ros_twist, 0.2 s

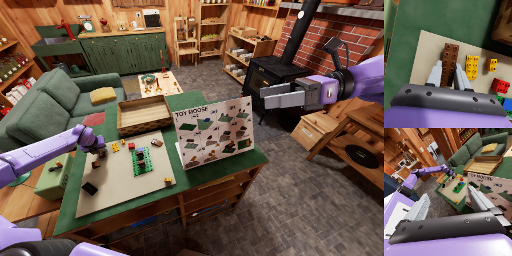R 490 -104 1314, -1 94 -33, 95 -10 -30, 94. L 488 601 884, 29 22 -93, 61 -79 0, 31. Base. Camera 131 18 1519, 70 15 -70, 21 -98 0

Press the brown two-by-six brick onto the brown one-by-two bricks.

right_twist: {linear: {x: 0.000, y: 0.000, z: 0.000}, angular: {x: 0.00, y: 0.00, z: 0.00}}
right_gripper: {position: 0.094}
left_twist: {linear: {x: -0.002, y: -0.130, z: 0.092}, angular: {x: 0.00, y: 0.02, z: -0.02}}
left_gripper: {position: 0.000}
cmd_vel: {linear: {x: 0.000, y: 0.000}, angular: {z: 0.00}}
